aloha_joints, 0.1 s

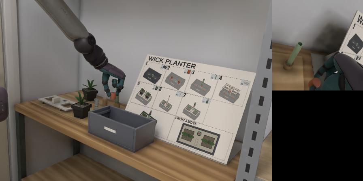R joints -17 49 -34 101 12 1 35, 618 -129 111, 11 2 -99, 71 -70 7, 8, tips 15 29 124, 16 60 125, 7 44 66, -9 40 58, -21 40 53. Torso joints 773. Base. Camera -313 -588 410, 90 35 -26, 38 -92 7
[-0.296, 0.859, -0.588, 1.755, 0.210, 0.023, 0.617, 0.08, 0.015, 0.029, 0.124, 0.016, 0.060, 0.125, 0.007, 0.044, 0.066, -0.009, 0.040, 0.058, -0.021, 0.040, 0.053, 0.773, 0.000, 0.000, 0.000]

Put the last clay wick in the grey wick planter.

[-0.269, 0.748, -0.598, 1.916, 0.195, -0.007, 0.598, 0.00, 0.016, 0.044, 0.120, 0.017, 0.046, 0.121, 0.007, 0.044, 0.064, -0.010, 0.041, 0.057, -0.021, 0.040, 0.052, 0.773, 0.000, 0.000, 0.000]
